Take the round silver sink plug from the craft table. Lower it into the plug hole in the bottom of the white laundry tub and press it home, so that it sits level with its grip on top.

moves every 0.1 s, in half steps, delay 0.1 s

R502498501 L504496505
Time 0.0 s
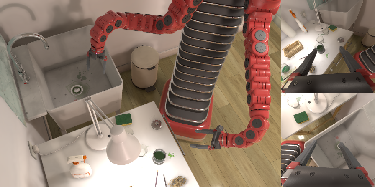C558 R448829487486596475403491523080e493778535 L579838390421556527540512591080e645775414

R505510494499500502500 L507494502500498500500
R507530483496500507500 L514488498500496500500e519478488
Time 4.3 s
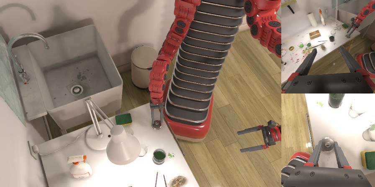C558 R537884433506587450401500488039e549823515 L625808374417556498506512599080e680735412

R499528504
R501524502
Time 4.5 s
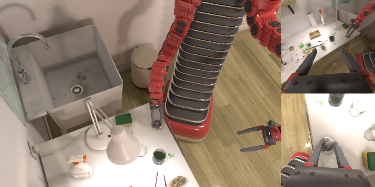C558 R537886433506587450401500488039e549824515 L625808374417556498506512599080e680735412

R501516502
R501510502
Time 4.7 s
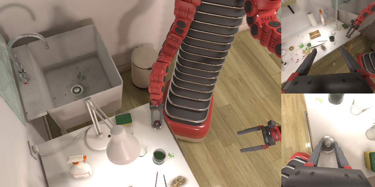C558 R537889433506587450401500488039e549824515 L625808374417556498506512599080e680735412

hold
hold
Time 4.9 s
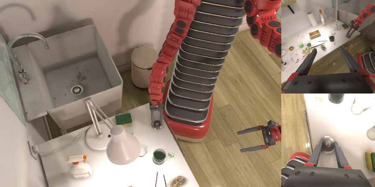C558 R537890433506587450401500488039e549825515 L625808374417556498506512599080e680735412

hold
R501500502500500500461
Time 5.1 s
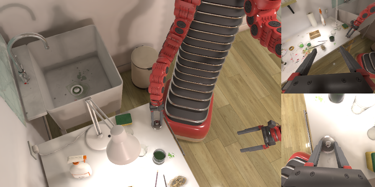C558 R537890433506587450401500488039e549825515 L625808374417556498506512599080e680735412

hold
hold
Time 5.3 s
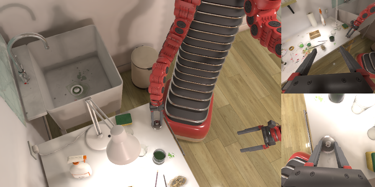C558 R537890433506587450401500488035e549825515 L625808374417556498506512599080e680735412

R499498502
hold
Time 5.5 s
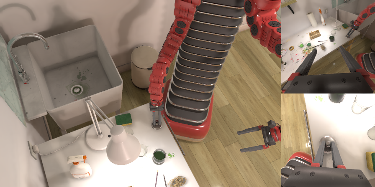C558 R537890433506587450401500488020e549825515 L625808374417556498506512599080e680735412

hold
R498490501
R500476500
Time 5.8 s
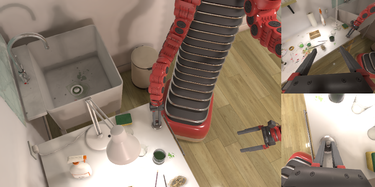C558 R537890434506587450401500488019e549825515 L625808374417556498506512599080e680735412

R499454502e492486502
R497430503e489478504
